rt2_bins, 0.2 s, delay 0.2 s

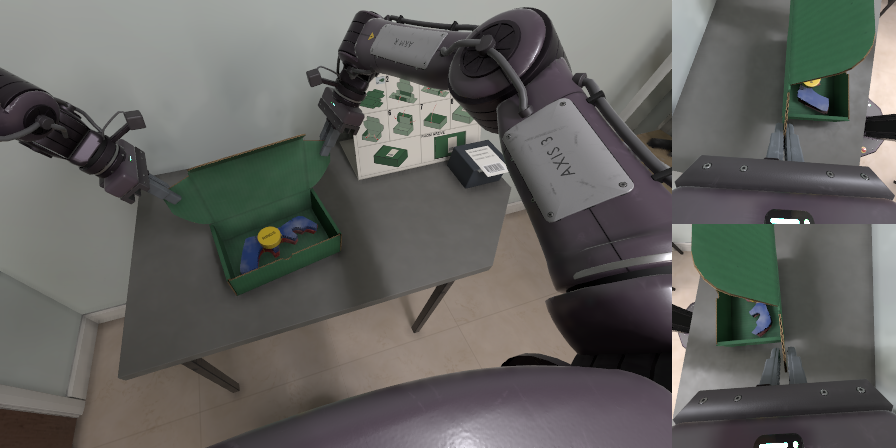R 679 -163 192, -7 45 -89, 99 16 0, 10. L 623 173 193, 5 -45 -89, -99 -15 2, 2. Base. Head -17 53. Camera 129 -22 648, 57 -18 -80, -30 -96 0

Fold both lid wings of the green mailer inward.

0 129 128 127 127 128 128 255 128 128 128 128 128 128 255 128 128 128 128 128
